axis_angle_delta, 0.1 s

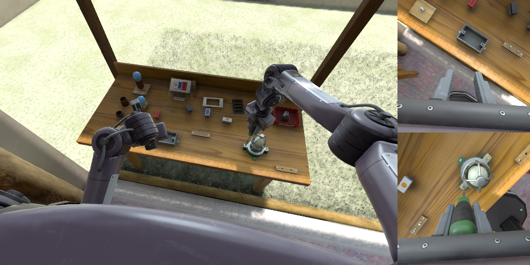R 600 -127 178, 0 0 -100, -72 -70 0, 29. L 419 242 274, 37 20 -91, 48 -88 0, 34. Base. Head 11 57. Camera 124 14 840, 53 11 -84, 20 -98 0

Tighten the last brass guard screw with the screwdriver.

right position: 0.1 0.0 0.0; rotation: 0.00 0.00 1.00 27.0; gripper: 0.0
left position: 0.0 0.0 0.0
base: 0.0 0.0 0.0
